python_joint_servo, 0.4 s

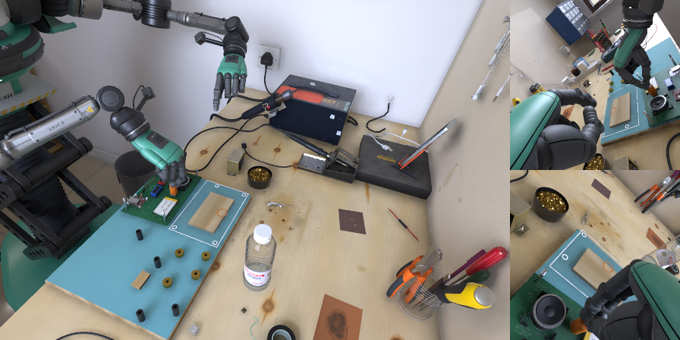R joints 56 15 -57 94 19 -82 49, 562 20 70, 1 -1 -100, 99 14 1, 0, tips 15 47 122, 23 51 125, 5 51 124, -10 43 56, -22 41 51. L joints 70 61 -58 81 126 -61 -67, 577 248 169, 14 -33 -93, -34 87 -36, 0, tips 32 -78 95, 29 -110 121, 6 -41 64, -10 -37 59, -22 -37 54. Torso joints 216. Base. Camera 926 -400 558, -27 72 -64, 91 41 7
right.servo_j([0.984, 0.267, -1.002, 1.635, 0.337, -1.438, 0.856])
right.gripper.move(0.000)
right.move_thumb(0.015, 0.047, 0.122)
right.move_index(0.023, 0.051, 0.125)
right.move_middle(0.005, 0.051, 0.124)
right.move_ring(-0.010, 0.043, 0.056)
right.move_little(-0.022, 0.041, 0.051)
left.servo_j([1.213, 1.071, -1.019, 1.405, 2.207, -1.069, -1.164])
left.gripper.move(0.000)
left.move_thumb(0.032, -0.078, 0.095)
left.move_index(0.029, -0.110, 0.121)
left.move_middle(0.006, -0.041, 0.064)
left.move_ring(-0.010, -0.037, 0.059)
left.move_little(-0.022, -0.037, 0.054)
torso.move(0.216)
base.move(0.000, 0.000, 0.000)

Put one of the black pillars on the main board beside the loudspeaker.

right.servo_j([0.955, 0.416, -0.904, 1.743, 0.410, -1.467, 0.810])
right.gripper.move(0.023)
right.move_thumb(0.015, 0.028, 0.125)
right.move_index(0.024, 0.066, 0.125)
right.move_middle(0.006, 0.066, 0.125)
right.move_ring(-0.010, 0.041, 0.062)
right.move_little(-0.022, 0.040, 0.056)
left.servo_j([1.213, 1.070, -1.019, 1.404, 2.206, -1.069, -1.164])
left.move_thumb(0.033, -0.078, 0.094)
left.move_little(-0.022, -0.037, 0.055)
